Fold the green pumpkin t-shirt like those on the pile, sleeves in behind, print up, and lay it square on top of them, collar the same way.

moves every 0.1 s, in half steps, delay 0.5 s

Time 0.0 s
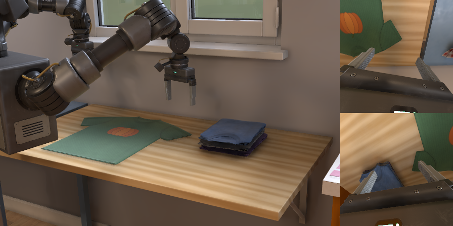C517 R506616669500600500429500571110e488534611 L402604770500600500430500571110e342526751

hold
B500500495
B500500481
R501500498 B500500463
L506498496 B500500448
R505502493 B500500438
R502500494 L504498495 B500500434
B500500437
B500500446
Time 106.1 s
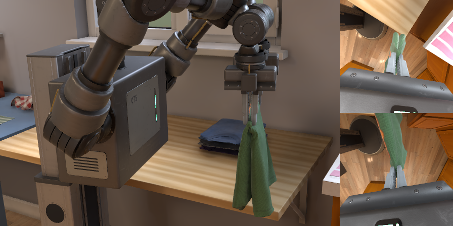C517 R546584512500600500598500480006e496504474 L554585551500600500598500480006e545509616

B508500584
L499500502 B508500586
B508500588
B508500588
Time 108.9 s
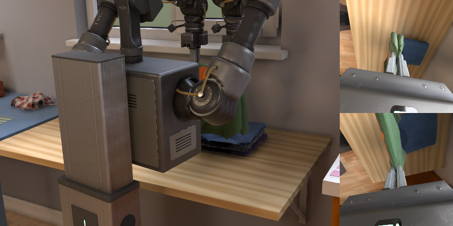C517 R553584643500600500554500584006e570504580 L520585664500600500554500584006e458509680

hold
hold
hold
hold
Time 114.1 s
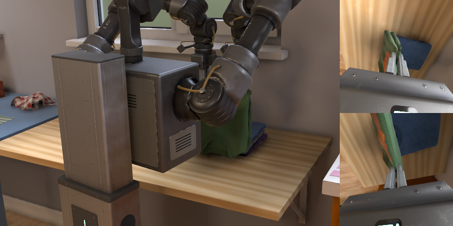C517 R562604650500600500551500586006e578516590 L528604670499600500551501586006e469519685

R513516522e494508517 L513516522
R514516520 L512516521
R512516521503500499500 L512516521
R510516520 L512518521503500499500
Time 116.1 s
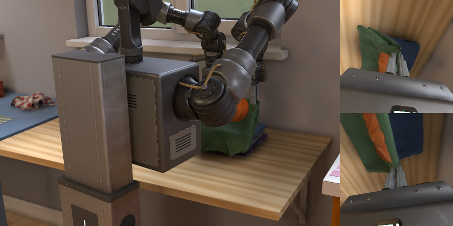C517 R573620668501600503551497586006e578529606 L539620688501600503551497586006e478532689

R500500500
hold
hold
R501502503 L499500502
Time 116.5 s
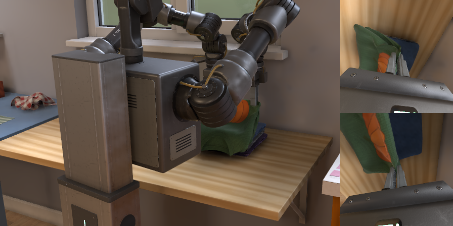C517 R573621669502600503551497586006e579530606 L540621689501600503551497586006e478533689

R502504505 L501502504501500498500
R504506508503500499500 L503506510503500499500
R505508510 L505508510
R507510511 L507510511
R508512513 L509512512503500499500
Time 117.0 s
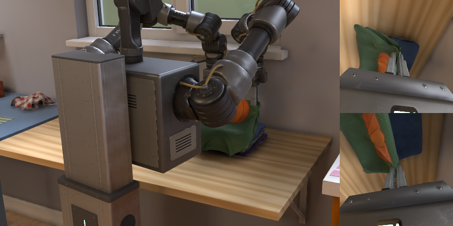C517 R573621669502600503551497586006e578531606 L540621689501600503551497586006e478533689

R507514515503498499500 L507514515
R509514516 L508514518
R511514517503500497500 L510516519503498499500
R513516517 L510516519503500497500
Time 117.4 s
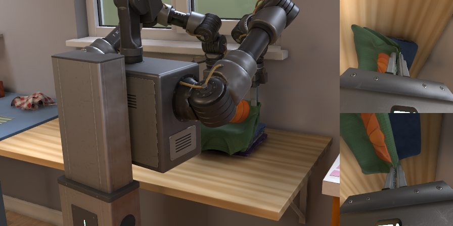C517 R574622670502600504551495586006e578532608 L540622690502600504551496586006e479534690

R512518519503500499500 L510518519503500497500
R510520520504500499500 L510518520
R510520520e506524513 L512520521503498499500
R512522519503500499500e507530515 L512520521
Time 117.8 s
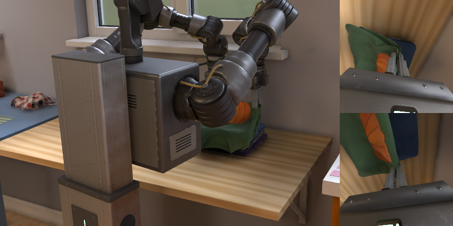C517 R576625673503600505551494586006e578534610 L542625693502600505551495586006e481536690

R512522519e503530516 L512522519503500499500
R512522521503498499500 L512522519503500499500
R510520520503498497500 L512522519
R510520519 L510522519503500499500
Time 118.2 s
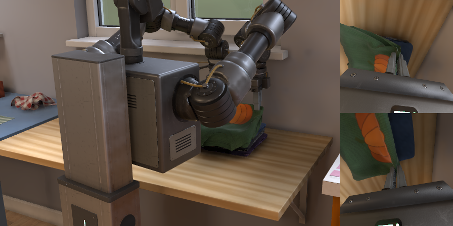C517 R578628677504600507551492586006e578538612 L544628697503600506551493586006e482539691

R511520517 L510520519
R511520517 L508520518503498499500
R509520516e501532515 L509520516
R509520516503500499500 L509520516
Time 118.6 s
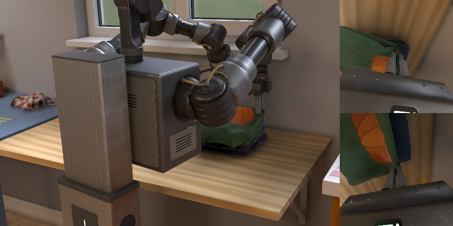C517 R581633682504600508550491586006e578544616 L547633701504600507551492586006e485543691

R508518513 L510516514501500498500
R508516513 L507516511
R507514511 L505514510e504520506
R505514510 L505512510
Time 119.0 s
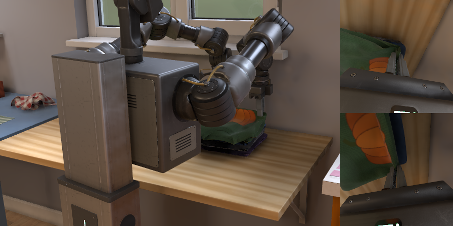C517 R583637684505600508550490586006e577548619 L549637704504600508551491586006e487547691

R504510508 L505510510
R504508506 L504508506
R503504503
R501504503 L501502503
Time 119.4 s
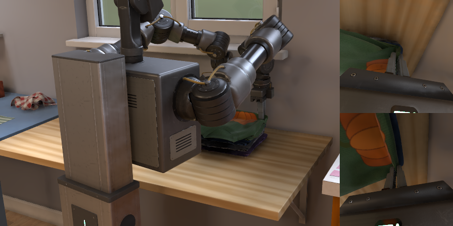C517 R584640687505599509550489586006e577552621 L550640707505600508551490585006e488550691

hold
hold
hold
R502500501500500500507 L499498502
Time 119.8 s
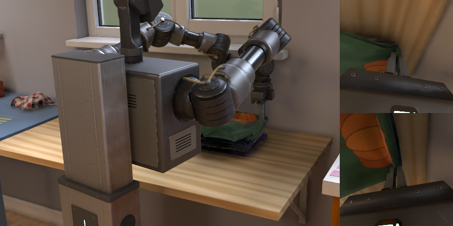C517 R585642688505599509551489586006e576554622 L551642708505600508551490585006e489552692

R501496503500500500510 L501496503502500501506
R503496503500500500506
R502498505500500500514 L503498503500500500514
R504498508 L504498506
R504498508501500498522 L504496508500500500508
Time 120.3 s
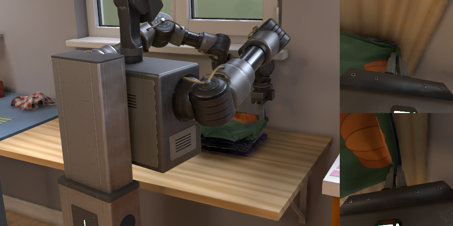C517 R585642688505599509551489586006e576554622 L551642708505600508551490586006e489552692

R504498508 L506496508
R506496508500500500524 L506496508500500500508
R505494510 L506496508
R506494508500500500523 L506494508500500500506
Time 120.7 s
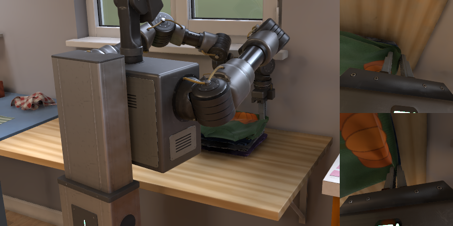C517 R586641689505599509551490586012e575554622 L552641709505600508551490585020e489552691

R504490508e496508505 L504488508
R504484506500500500504e497506503 L504482508500500500504
R502476505e493496502 L502476505
R501468503e492486499 L501470503
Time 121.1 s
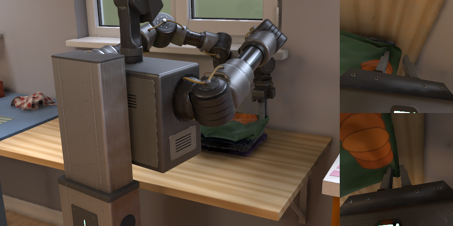C517 R587641691505599509551490586033e574555624 L553641711505600508551490585036e491553690

R498460499 L499462497
R496458494 L496458492
R495466490 L493466489
R496476488500500500503 L491476490500500500503
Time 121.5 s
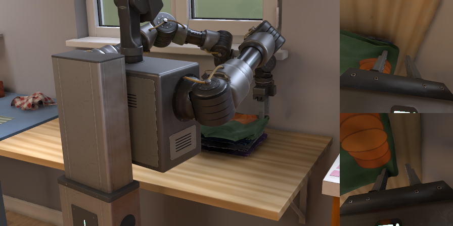C517 R587638692505599509551490586046e573555625 L554638712505600508551491585046e491552689

R494482487 L489482490
R494482487497500501505 L489482490497500501500
R493480485 L488480487
R492478482497500501503 L486478485497500501505
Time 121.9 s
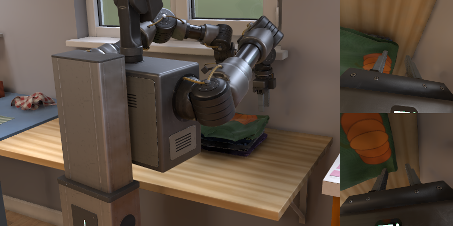C517 R587631692505599509551490586046e572551623 L553630711505600508551490585046e490547688

R492476480497500501500 L486476485497500501500
R491474478497500501503 L485476484
R490476475497500503500 L483476483497500501500
R492474476497500501503 L481474481497500503506
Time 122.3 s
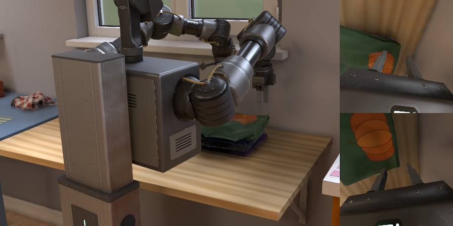C517 R585627689505600508551491586054e573547621 L550626709504600507551491586054e488544688

R490472473497500501500 L480472478
R490470469497500501503 L478470477497500501503
R491470467497500503500 L478468477497500501500
R491470467497500503504 L476470477497500503503
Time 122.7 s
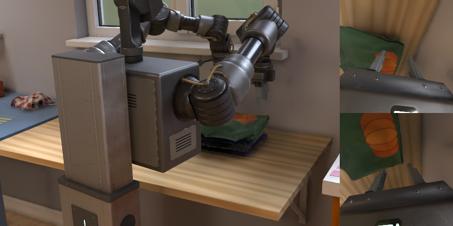C517 R584622684504600506551493586060e574543618 L547622706504600506551493586060e484540689

R491468465 L477470475
R492470463497500501503 L477470475497500501504
R491468461497500501500 L477468475497500501500
R491470461496500501504 L477468475496500501503
